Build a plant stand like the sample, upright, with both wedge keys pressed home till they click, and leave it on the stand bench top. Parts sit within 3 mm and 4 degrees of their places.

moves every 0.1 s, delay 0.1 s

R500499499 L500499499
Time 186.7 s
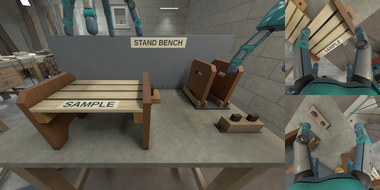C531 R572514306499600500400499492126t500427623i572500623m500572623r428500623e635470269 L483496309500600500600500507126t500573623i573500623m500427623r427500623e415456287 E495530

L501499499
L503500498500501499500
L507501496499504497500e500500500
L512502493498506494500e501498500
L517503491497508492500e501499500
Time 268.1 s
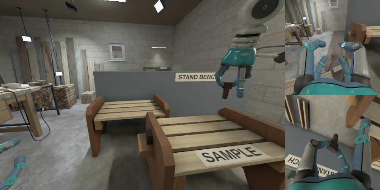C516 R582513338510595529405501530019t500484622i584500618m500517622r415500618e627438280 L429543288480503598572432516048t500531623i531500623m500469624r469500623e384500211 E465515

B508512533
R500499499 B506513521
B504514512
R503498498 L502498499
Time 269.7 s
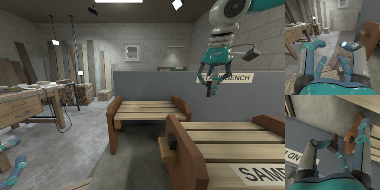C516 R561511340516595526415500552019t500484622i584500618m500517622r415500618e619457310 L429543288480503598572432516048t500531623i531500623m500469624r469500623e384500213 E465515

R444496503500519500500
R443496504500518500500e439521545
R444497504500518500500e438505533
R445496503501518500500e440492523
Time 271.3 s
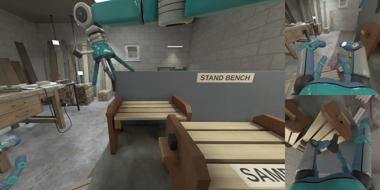C516 R468509346531595501497500600019t500484622i584500618m500517622r415500618e517461320 L429543288480503598572432516048t500531623i531500623m500469624r469500623e384500213 E465515

R488518500
R497520500
R501520500
R503516500
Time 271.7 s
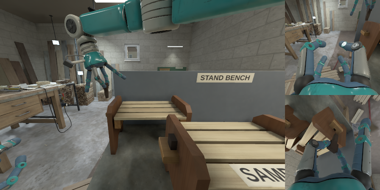C516 R463518347531595501498500600019t500484622i584500618m500517622r415500618e514467318 L429543288480503598572432516048t500531623i531500623m500469624r469500623e384500213 E465515

R503511499
R502505499
hold
hold
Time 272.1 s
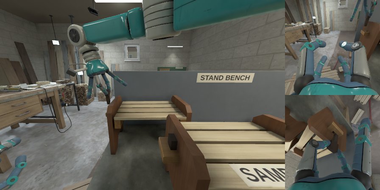C516 R463522347531595501498500600019t500484622i584500618m500517622r415500618e514468319 L429543288480503598572432516048t500531623i531500623m500469624r469500623e384500213 E465515

hold
hold
hold
hold
R501498499
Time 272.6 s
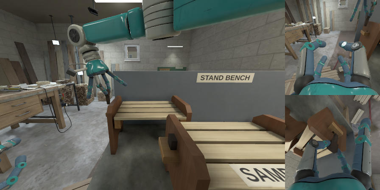C516 R463522347531595501498500600019t500484622i584500618m500517622r415500618e514468319 L429543288480503598572432516048t500531623i531500623m500469624r469500623e384500213 E465515

hold
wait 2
L502501504499501498500t500508500i509500500m500492499r492500500
L503503511498501495500t500517500i517500500m500483499r483500500
L504507520497502492500t500524500i524500500m500476500r476500500
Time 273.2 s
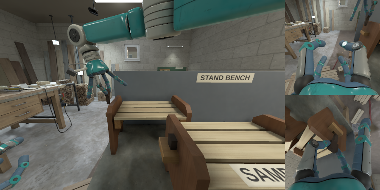C516 R463522347531595501498500600019t500484622i584500618m500517622r415500618e515468319 L430544291481505598569430517062t500538623i537500623m500463623r463500623e385500214 E465515

Rm500467476 L506510527495503489500t500523500i527500500m500473500r473500500
L507512532494504486500t500527500i528500500m500472500r472500500
L507513533493504485500t500518499
L508513534493504485500t500510499m500490499
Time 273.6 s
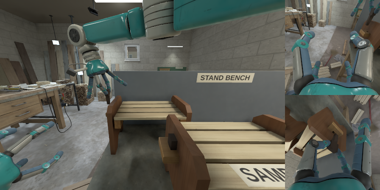C516 R463522347531595501498500600019t500484622i584500618m500517622r415500618e515468319 L433550304488516598556419520126t500570624i570500624m500430624r430500624e388501219 E465515

L507512534494503486500t500503499
L507513534494504486500
L507513533494504486500
L507512533494504486500
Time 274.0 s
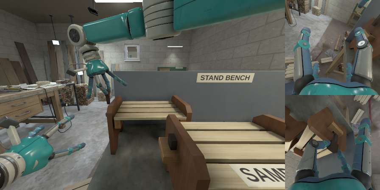C516 R464522347531595501498500600019t500484622i584500618m500517622r415500618e515468319 L436556320499527596538411525126t500573623i573500623m500428623r427500623e393503225 E465515

L507512532494504486500
L508511528494503488500
L508510524495503489500
L508507520496502491500
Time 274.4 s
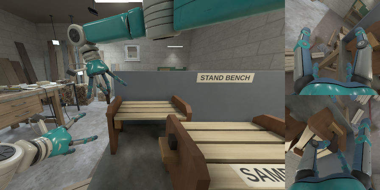C516 R464522347531595501498500600019t500484622i584500618m500517622r415500618e515468319 L440562333509534593522408532126t500573623i573500623m500428623r427500623e400506231 E465515

L508507517497502493500
L508505517497502493500
L508506516497502493500
L508505516497502493500
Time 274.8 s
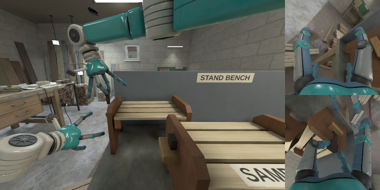C516 R464522347531595501498500600019t500484622i584500618m500517622r415500618e515468319 L443565341516537591513407536126t500573623i573500623m500428623r427500623e407510234 E465515

L508506516497502493500
L508505516497501494500
L508505514497501494500
L506503511498501495500
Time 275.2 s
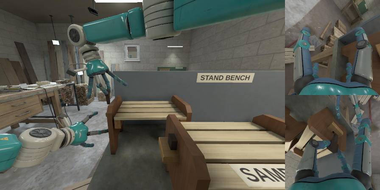C516 R464522347531595501498500600019t500484622i584500618m500517622r415500618e515468319 L447568348522540589504408540126t500573623i573500623m500428623r427500623e416514238 E465515

L503502506499501497500
L502500502
hold
hold
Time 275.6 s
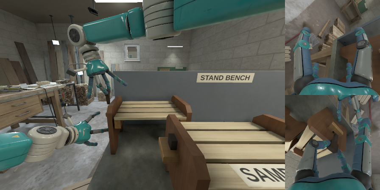C516 R464522347531595501498500600019t500484622i584500618m500517622r415500618e515468319 L448569349524540588502409541126t500573623i573500623m500428623r427500623e419516239 E465515

hold
hold
hold
L500498499
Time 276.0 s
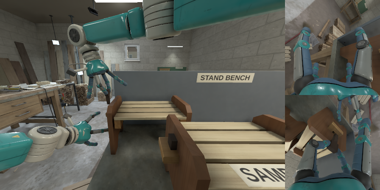C516 R464522347531595501498500600019t500484622i584500618m500517622r415500618e515468319 L448569349524540588502409541126t500573623i573500623m500428623r427500623e419516239 E465515

hold
hold
hold
L504498499
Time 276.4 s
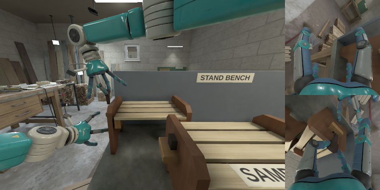C516 R464522347531595501498500600019t500484622i584500618m500517622r415500618e515468319 L447569349524540588502409541126t500573623i573500623m500428623r427500623e419515239 E465515

L507498500
L510498501
L510498500
L508498500
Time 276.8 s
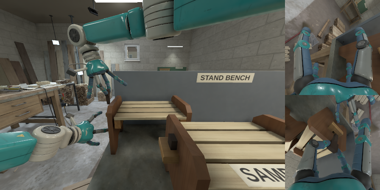C516 R464522347531595501498500600019t500484622i584500618m500517622r415500618e515468319 L451569350524540588502409541126t500573623i573500623m500428623r427500623e420515240 E465515

L507499500
L508499499
L508498499r498500499
L507498500r496500498
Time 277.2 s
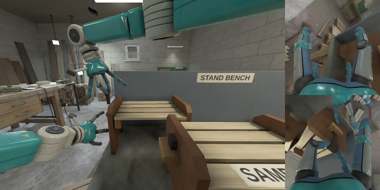C516 R464522347531595501498500600019t500484622i584500618m500517622r415500618e515468319 L453569350524540588502409541126t500573623i573500623m500428623r431500625e421515240 E465515

Lr495500497
L504498499r494500497
L503498499r493500497
Lr492500497
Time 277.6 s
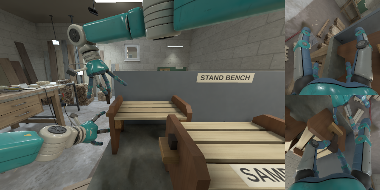C516 R464522347531595501498500600019t500484622i584500618m500517622r415500618e515468319 L454569350524540588502409541126t500573623i573500623m500428623r431500624e422514241 E465515

Lr492500497
Lr492500497
Lr492500497
hold
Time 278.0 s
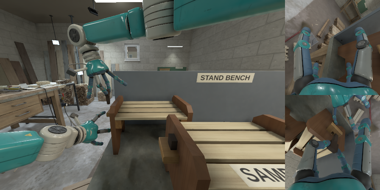C516 R464522347531595501498500600019t500484622i584500618m500517622r415500618e515468319 L454569350524540588502409541126t500573623i573500623m500428623r428500623e422514241 E465515

R502499499 L499498498
R504501498 L496498497r493500497
R507504498500500501500 L491497491
R509506498 L486494480
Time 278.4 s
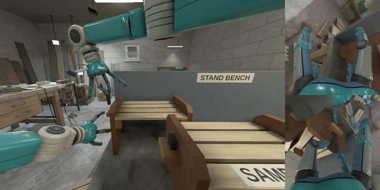C516 R465523346530595501498500600019t500484622i584500618m500517622r415500618e517468321 L452569348524540588502409541126t500573623i573500623m500428623r423500621e419514240 E465515

R509507498e512498507 L483491469r502500501
R509507497 L484488459r505500502
R507504497 L485486453
L486485451
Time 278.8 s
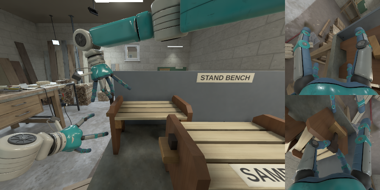C516 R468527346530595501498500600019t500484622i584500618m500517622r415500618e522468324 L445565332524540588502409541126t500573623i573500623m500428623r426500622e400507230 E465515

R501499500500500501500 L488487455r502500501
L490490464
L494493477
L498496489
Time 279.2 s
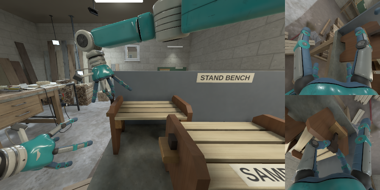C516 R468527346529596501498500600019t500484622i584500618m500517622r415500618e522468325 L440561317524540588502409541126t500573623i573500623m500428623r427500623e388503219 E465515

hold
hold
L501498500
hold
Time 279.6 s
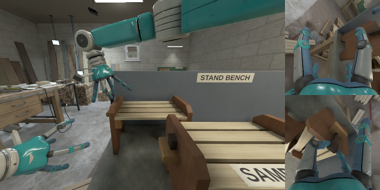C516 R468527346529596501498500600019t500484622i584500618m500517622r415500618e522468324 L440561316524540588502409541126t500573623i573500623m500428623r427500623e388503218 E465515

hold
R502500499
R503502499
R503504499500500499500
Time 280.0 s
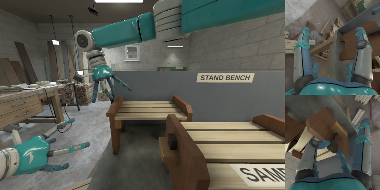C516 R469528346529596501498500600019t500484622i584500618m500517622r415500618e523468325 L440561316524540588502409541126t500573623i573500623m500428623r427500623e388503218 E465515

R502506499
R501507499
R501505500
R501502499
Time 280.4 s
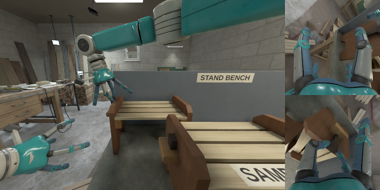C516 R469531346530595501498500600019t500484622i584500618m500517622r415500618e522470325 L440561316524540588502409541126t500573623i573500623m500428623r427500623e388503218 E465515

R501500499
hold
hold
R500502499
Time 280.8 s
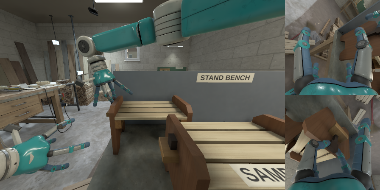C516 R469531346530595501498500600019t500484622i584500618m500517622r415500618e522470325 L440561316524540588502409541126t500573623i573500623m500428623r427500623e388503218 E465515

R500506499
R500509499
R501511499
R500513499
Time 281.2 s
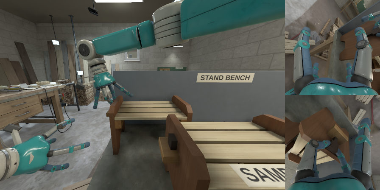C516 R469535346530595501498500600019t500484622i584500618m500517622r415500618e522472325 L440561316524540588502409541126t500573623i573500623m500428623r427500623e388503218 E465515

R500512498
R499510498
R499508499
R499509499
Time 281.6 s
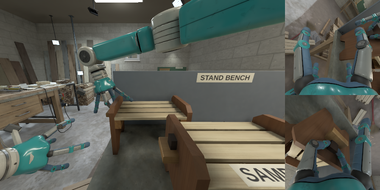C515 R469539346530595501498500600019t500484621i584500618m500517622r415500618e521475325 L440560316524540588502409541126t500573623i573500623m500428623r427500623e388503219 E465515

R499511499
R499510499t500521488m500467476
Rt500522486m500468477
hold
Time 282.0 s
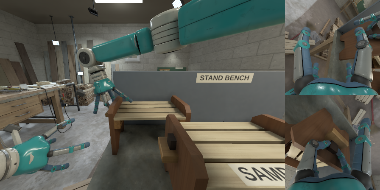C515 R468540346530595501498499600019t500484621i584500618m500517622r415500618e520476325 L440561316524540588502409541126t500573623i573500623m500428623r427500623e388503219 E465515

hold
R500507499
R500505499
R500502499
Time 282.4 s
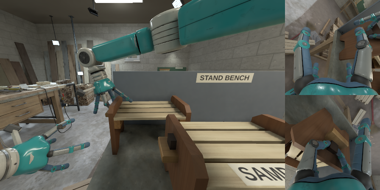C515 R468540346530595501498499600019t500485621i584500618m500517622r415500618e520476325 L440561316524540588502409541126t500573623i573500623m500428623r427500623e388503219 E465515

R500499499500500500500
R500497499
R500495499
R500495499
